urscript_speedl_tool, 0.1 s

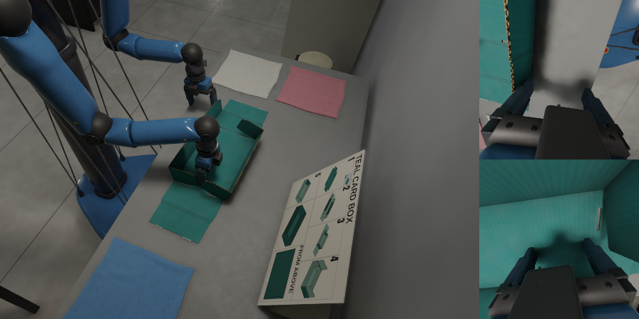R -49 919 625, 1 100 0, -34 0 -94, 93. L -89 901 939, 15 99 -6, -91 16 38, 94. Base. Camera 934, 5 80 60, 100 -6 0

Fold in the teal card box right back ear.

speedl(in_tool([0.000, 0.000, 0.000, 0.00, 0.00, 0.00]), a=5) # right
rq_move(1) # right
speedl(in_tool([0.019, -0.070, 0.006, 0.00, 0.00, 0.00]), a=5) # left
rq_move(0) # left
set_base([0.000, 0.000, 0.00])
